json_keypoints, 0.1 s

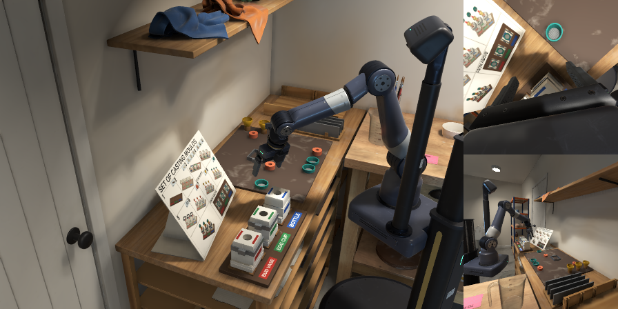R 347 423 177, 32 1 -95, 0 -100 -1, 100. Base. Camera -743 1324 1050, 72 -49 -50, -57 -82 -1
{"arm": {"points": [308.8, 421.5, 291.1, 347.5, 482.8, 178.1, 347.5, 362.3, 176.9]}, "base": [0.0, 0.0, 0.000]}

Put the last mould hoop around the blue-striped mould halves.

{"arm": {"points": [366.6, 395.4, 277.8, 410.2, 448.2, 162.3, 385.1, 330.4, 161.8]}}
